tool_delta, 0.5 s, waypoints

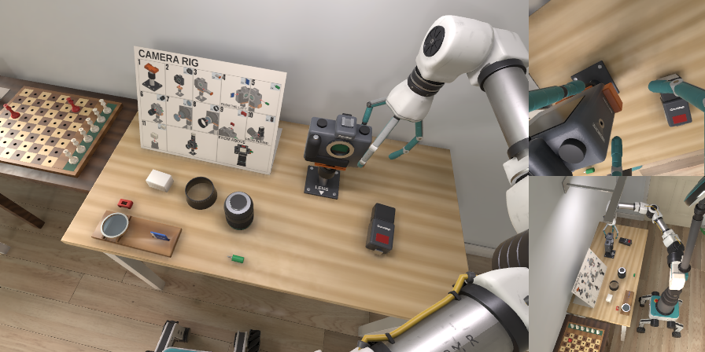R 278 580 436, -13 99 -1, 35 4 -93, 93, tips 0 -53 199, 46 26 200, -46 27 199. Base. Camera 767, 2 85 53, 100 -2 0

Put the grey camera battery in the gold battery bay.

R444519486498502502473t500495500i482489500m517490500 B500499500
